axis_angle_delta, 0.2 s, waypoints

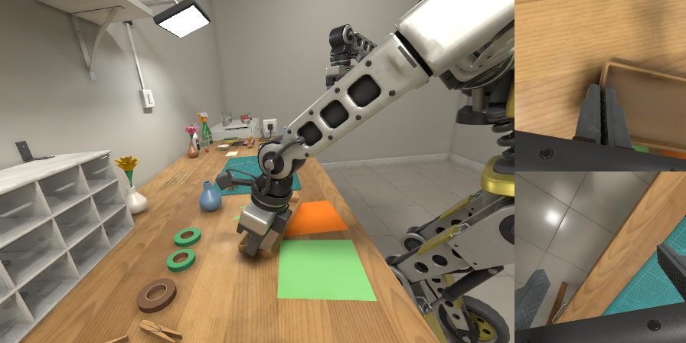R 399 55 248, 0 0 -100, 0 100 0, 110. L 270 613 24, 37 11 -92, 38 -93 4, 3. Camera -44 840 313, 73 -60 -32, -66 -74 -11

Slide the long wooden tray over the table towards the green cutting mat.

right position: 0.0 0.0 0.0
left position: 1.3 -3.8 -0.2; rotation: -0.07 0.04 -1.00 6.5; gripper: 0.0
